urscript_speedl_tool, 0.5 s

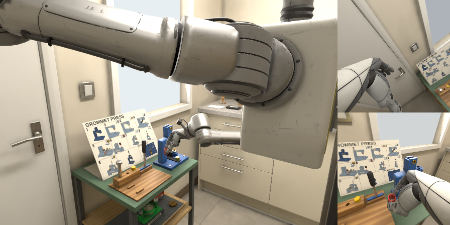R -14 427 963, -56 82 -12, -21 0 98, 9, tips 16 34 134, 16 68 135, 7 48 68, -11 46 60. L -293 -106 689, 0 100 0, 77 0 -63, 104, tips 9 10 133, 25 -112 135, 6 -113 135, -11 -113 131. Camera 1342, 0 24 97, 100 1 0

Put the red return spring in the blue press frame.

speedl(in_tool([-0.094, 0.149, -0.164, 0.12, 0.00, -0.17]), a=5) # right
rq_move(255) # right
set_thumb([0.000, 0.000, 0.000]) # right
set_index([0.000, 0.000, 0.000]) # right
set_middle([0.000, 0.000, 0.000]) # right
set_ring([0.000, 0.000, 0.000]) # right
speedl(in_tool([0.002, 0.000, 0.000, 0.00, 0.00, 0.00]), a=5) # left
rq_move(0) # left
set_thumb([0.000, 0.000, 0.000]) # left
set_index([0.000, 0.000, 0.000]) # left
set_middle([0.000, 0.000, 0.000]) # left
set_ring([0.000, 0.000, 0.000]) # left
